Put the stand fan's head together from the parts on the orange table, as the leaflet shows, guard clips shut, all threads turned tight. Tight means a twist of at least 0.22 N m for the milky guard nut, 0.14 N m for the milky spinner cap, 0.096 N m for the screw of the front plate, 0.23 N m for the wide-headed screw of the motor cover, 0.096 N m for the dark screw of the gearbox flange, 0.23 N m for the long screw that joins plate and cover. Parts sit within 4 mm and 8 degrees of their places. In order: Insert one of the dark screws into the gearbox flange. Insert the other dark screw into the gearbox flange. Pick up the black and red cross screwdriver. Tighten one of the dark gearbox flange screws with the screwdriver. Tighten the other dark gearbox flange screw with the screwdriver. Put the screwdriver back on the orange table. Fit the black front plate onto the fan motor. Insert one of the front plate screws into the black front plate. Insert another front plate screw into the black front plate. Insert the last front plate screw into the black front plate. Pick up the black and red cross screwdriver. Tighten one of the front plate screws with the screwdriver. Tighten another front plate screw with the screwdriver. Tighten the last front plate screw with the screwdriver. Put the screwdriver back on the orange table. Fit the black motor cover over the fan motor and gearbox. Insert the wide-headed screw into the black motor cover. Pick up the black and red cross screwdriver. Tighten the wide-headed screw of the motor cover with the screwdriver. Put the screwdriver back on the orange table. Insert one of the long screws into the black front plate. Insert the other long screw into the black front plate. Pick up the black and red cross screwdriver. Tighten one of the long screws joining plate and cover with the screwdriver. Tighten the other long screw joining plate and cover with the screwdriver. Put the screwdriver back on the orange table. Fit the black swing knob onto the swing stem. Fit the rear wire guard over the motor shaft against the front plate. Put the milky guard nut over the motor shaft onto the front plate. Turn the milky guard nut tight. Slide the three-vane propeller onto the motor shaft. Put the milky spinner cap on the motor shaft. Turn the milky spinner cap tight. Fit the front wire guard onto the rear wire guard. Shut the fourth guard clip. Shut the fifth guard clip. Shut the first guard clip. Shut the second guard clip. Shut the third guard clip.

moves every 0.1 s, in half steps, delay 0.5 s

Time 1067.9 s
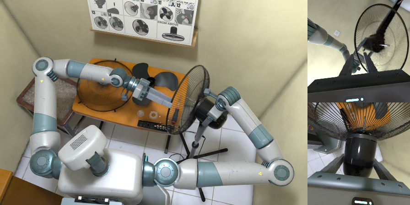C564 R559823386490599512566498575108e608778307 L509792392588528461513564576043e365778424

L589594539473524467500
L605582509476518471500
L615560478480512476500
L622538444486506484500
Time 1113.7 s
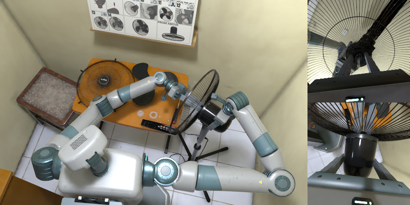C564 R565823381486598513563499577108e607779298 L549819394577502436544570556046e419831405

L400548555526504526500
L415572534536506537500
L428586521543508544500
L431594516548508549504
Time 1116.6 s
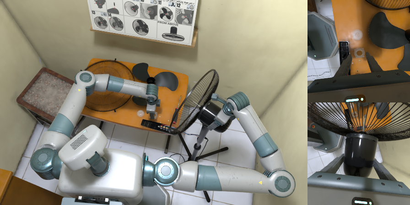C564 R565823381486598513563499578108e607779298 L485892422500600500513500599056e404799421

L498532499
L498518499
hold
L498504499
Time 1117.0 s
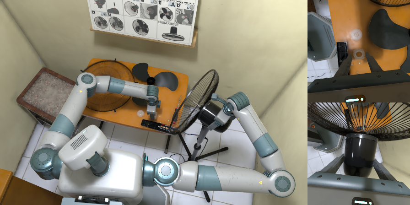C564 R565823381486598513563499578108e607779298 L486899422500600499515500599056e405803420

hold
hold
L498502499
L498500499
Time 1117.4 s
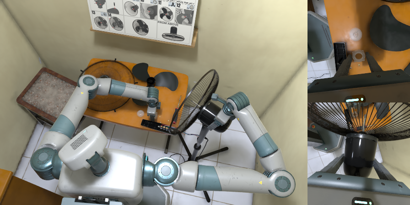C564 R565823381486598513563499578108e607779298 L486902422500600500515500599056e405805419

hold
hold
L498500499500500500496
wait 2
L499500497501500498496
hold
L499500497500500500496
hold
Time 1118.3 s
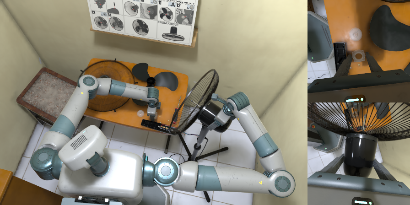C564 R565823381486598513563499578108e607779298 L486902422500600500515500599052e406805419

hold
hold
hold
L497462498
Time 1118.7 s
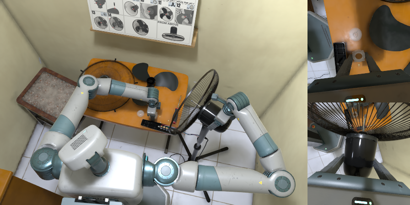C564 R565823381486598513563499578108e607779297 L486902422500600500515500599049e405805419

L499424497498496499500
L505392492492476495500
L514388485481450493500
L523400474470424491500
L531414470461406490500e480490506
L533426469455396493500
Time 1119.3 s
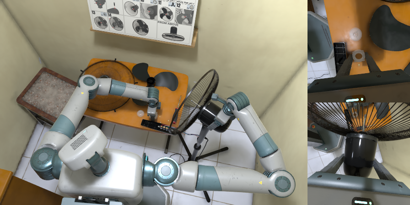C564 R565823381486598513563499578108e607779297 L486900422500600500515500599049e405803420

L536432468451394495500
L536432468449394499500
L536432468447398502500
L536430468442400506500
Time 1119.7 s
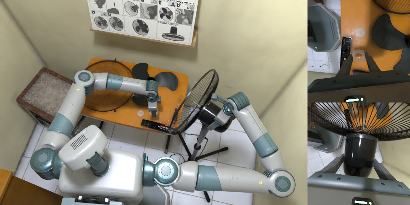C564 R565823381486598513563499578108e607779297 L488884420505599491488510599049e401797422

L538428469437402510500
L537428471433406513500
L536426473431408516500
L536426473427412518500
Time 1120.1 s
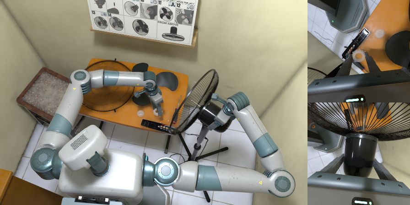C564 R565823381486598513563499578108e607779297 L494873415518594472438533571049e397799423

L538424474423416521500
L536424476420420523500
L535424477418426526500
L535422477414430529500
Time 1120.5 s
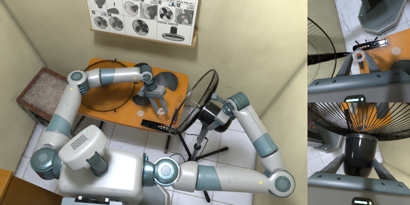C564 R565823381486598513563499578108e607779297 L500862411533583455411544516049e394801423

L536422480410434531500
L535422482407440532500
L534420483403444534500
L534420483402450536500
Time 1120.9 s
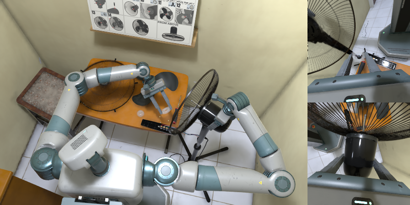C564 R565823381486598513563499578108e607779297 L506851407548567443413527459049e391803422

L536420485400454536500
L535420486397460537500
L535420489397466537500
L543426499398470535500
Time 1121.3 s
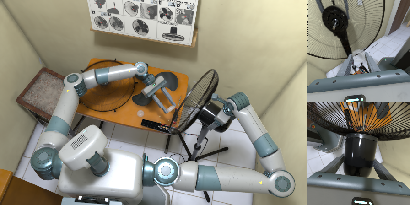C564 R565823381486598513563499578108e607779297 L512839404561546435433485427049e390806422

L555438511407476532500e535510493
L566464530431484523500e559498492
L571486542
L553498536
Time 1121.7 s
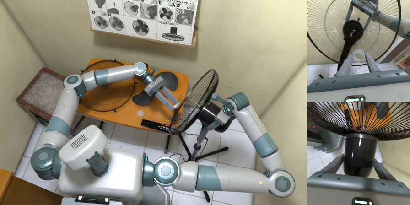C564 R565823381486598513563499578108e607779297 L518827401570523433460434436049e389809421

hold
L510500506
hold
hold
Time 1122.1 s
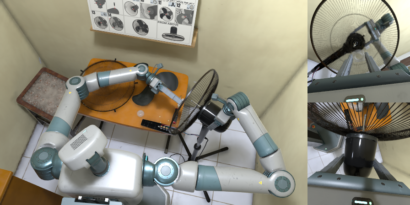C564 R565823381486598513563499578108e607779297 L527818404576504435480407470049e396809420

hold
L515498488500498500500
L528498478499496497500
L543498465
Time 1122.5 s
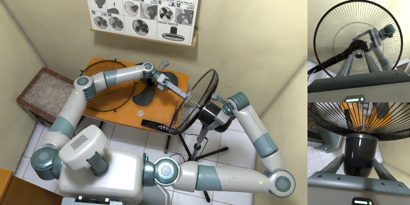C564 R565823381486598513563499578108e607779297 L532819408577503436481405474049e401809420

L549500460
L552498455500498500500
L549500455
L535498467
L519498481
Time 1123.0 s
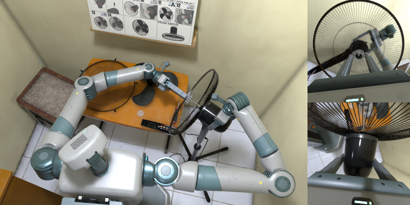C564 R565823381486598513563499578108e607779297 L535819406577502437481405474049e404809419

hold
L500498496
hold
hold
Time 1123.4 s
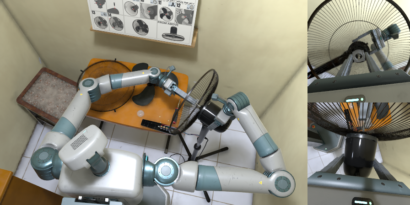C564 R565823381486598513563499578108e607779297 L543819399578502437481405474049e410810417

L499496494
L500496493
L500496493
hold
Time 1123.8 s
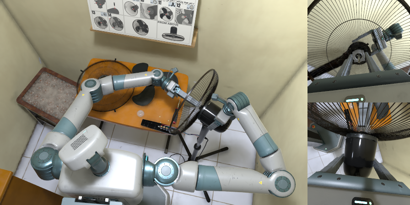C564 R565823381486598513563499578108e607779297 L545819398578502438481405474049e410810417

hold
L498498496
hold
hold
L500498496
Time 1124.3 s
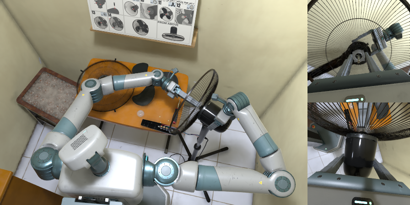C564 R565823381486598513563499578108e607779297 L545819397578502438481405474049e411810417

L505498492
L509498489
L510498487
L509498489
L511498486
L510498487
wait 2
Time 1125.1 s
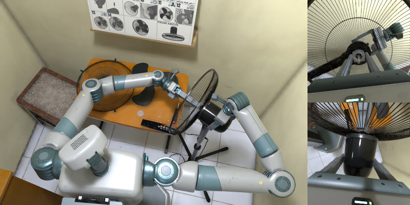C564 R565823381486598513563499577108e607779297 L546819396578502438481405474049e411810417

hold
L501498494537502471500
L500498496574502442500
L500498496603502418500
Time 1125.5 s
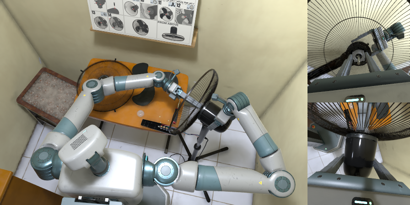C564 R565823381486598513563499578108e607779297 L548819395578502438481405474049e413810416

L500498496615502409500
L500498496620502405500
L500498496621500404500
L500498496622500402500
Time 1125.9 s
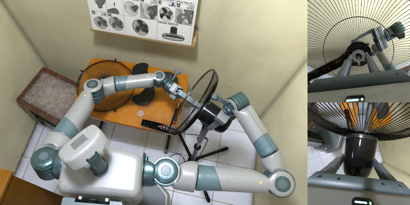C564 R565823381486598513563499578108e607779297 L548819395578502437475409466049e413812416

L500498496622500402500
L500498496622500402500
L500498496621500404500
L500498496621500404500
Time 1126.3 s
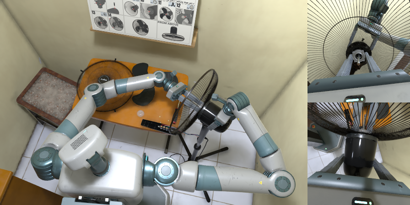C564 R565823381486598513563499578108e607779297 L548819395578502437442464427049e414819412

L498498496622500402500
L498498496622502402500
L498498496622502402500
L498498496621502404500
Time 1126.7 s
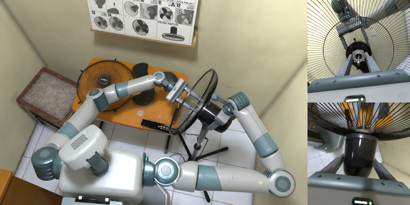C564 R565823381486598513563499578108e607779297 L548819395578502437444546431049e416827409

L498498496621502404500
L498498496622502402500
L498498496622502402500
L498500496621502404500
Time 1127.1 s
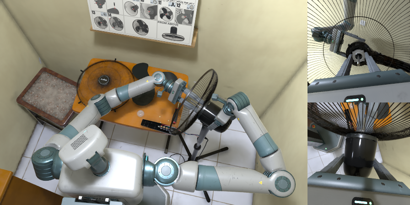C564 R565823381486598513563499578108e607779297 L548819395578502438482597481049e418832404

L498500496621502404500
L498500496623502405500
L498500496623500405500
L498500496623500405500
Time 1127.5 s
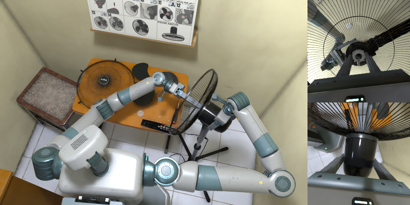C564 R565823381486598513563499578108e607779298 L548819395578501438533584544049e421837400

L498500496621500404500
L498500499619500407500e511504490
L498500499615500409500
L498500499612500412500
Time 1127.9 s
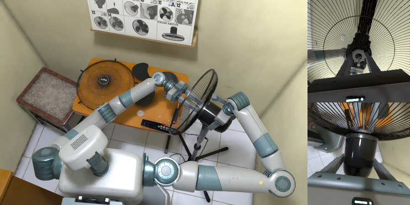C564 R565823381486598513563499578108e607779298 L548819395578501437562515577049e424840397

L498500499611500413500e501496503
Re502506501 L498500499612502412500
L497500498612502412500
L497498498586500431500
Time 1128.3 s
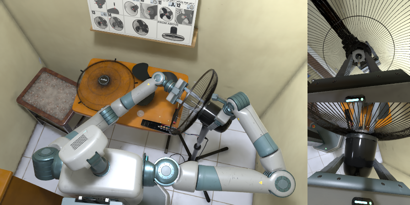C564 R565823381486598513562499578108e607779298 L548819395578501437550437560049e426841394

L497498498553500457500
hold
hold
hold
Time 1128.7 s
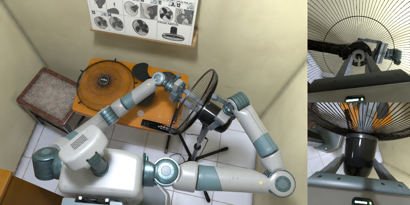C564 R565823381486598513563499578108e607779298 L548819395578502437509401509049e426841394

hold
L497498498500500500517
hold
hold
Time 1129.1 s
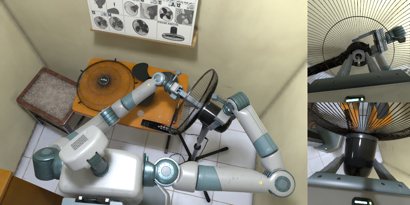C564 R565823381486598513563499578108e607780298 L548819395578501437485403479049e427842393

hold
L498498499465498530500
L498498499428498559500
L498496499398498580500
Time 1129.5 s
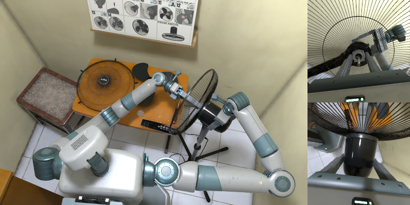C564 R565823381486598513563499578108e607780298 L548819395578502437485404479066e427842393

L497496498386498589500
L497498498382498594500
L497498498381498596500
L497498498379498596500
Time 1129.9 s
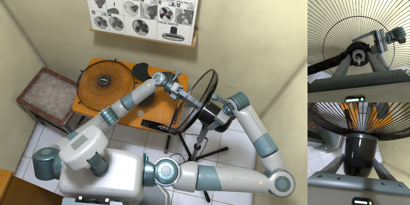C564 R565823381486598513563499578108e607780298 L548819395578502437497400493066e426842394

L497498498379498596500
L498498499380498595500
L498498499380498595500
L498496499381498596500e484466525
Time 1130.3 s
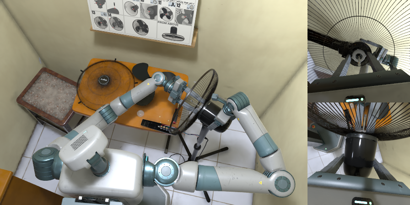C564 R565823381486598513563499578108e607780298 L548819395578502437543425550066e423840397

L497498498380498597500
L497496498380498597500
L497498498379498596500
L497498498380496595500
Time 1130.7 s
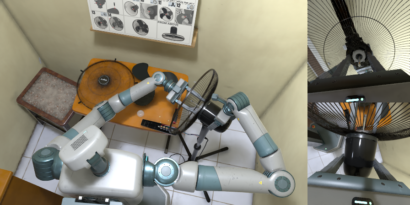C564 R565823381486598513563499578108e607780298 L548819395578502437563499578066e421836401

L497498498381496596500
L497498498381498596500
L496498500380498595500
L498498499379498596500
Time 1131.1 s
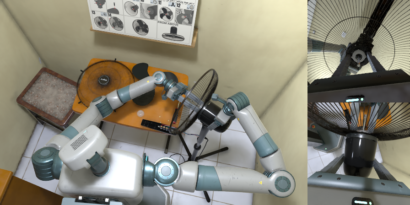C564 R565823381486598513563499578108e607779298 L548819395577502437542574553066e418831405

L497498498379498596500
L497498498380498597500
L497498498381498596500
L498496499381498596500
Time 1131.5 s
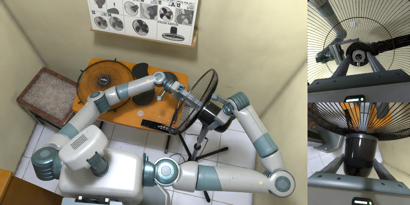C564 R565823381486598513563499578108e607779298 L548819395578501437493600494066e415826409

L497496498381498596500
L497498498381498596500
L497498498381498596500
L498498499380498595500
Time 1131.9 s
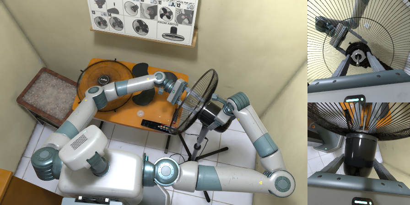C564 R565823381486598513563499578108e607779298 L548819395578501437445551433066e414818413

L497498501379498596500
L497498498380498597500
L497498498386498592500
L497496498418498567500
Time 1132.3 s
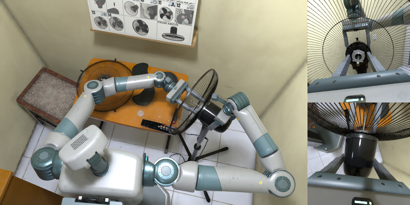C564 R565823381486598513563499578108e607779297 L548819395578501437439480423066e413810416

L498498499452500539500
hold
hold
hold
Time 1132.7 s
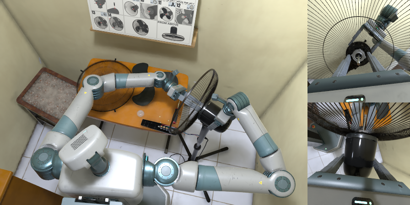C564 R565823381486598513563499578108e607779297 L548819395578502437469414459066e414800418

hold
L497498498500500500495
hold
L497498498500500500495
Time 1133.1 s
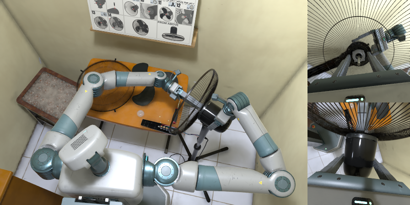C564 R565823381486598513563499578108e607779297 L548819395578502437485404478066e415797418

L497498498501500498495
L497498498501500498495
L497496498500500500495
L498496496500500500495
L499496497500500500495
